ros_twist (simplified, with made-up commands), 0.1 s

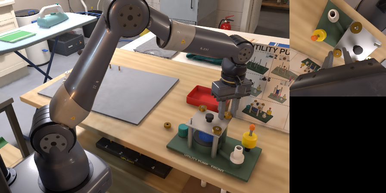R 454 -356 134, 0 0 -100, -74 67 0, 32. Base. Camera -275 -528 651, 70 47 -53, 54 -84 -4

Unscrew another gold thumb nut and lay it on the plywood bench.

twist: {linear: {x: 0.000, y: -0.003, z: -0.008}, angular: {x: 0.05, y: -0.02, z: -2.22}}
gripper: {position: 0.032}
cmd_vel: {linear: {x: 0.000, y: 0.000}, angular: {z: 0.00}}
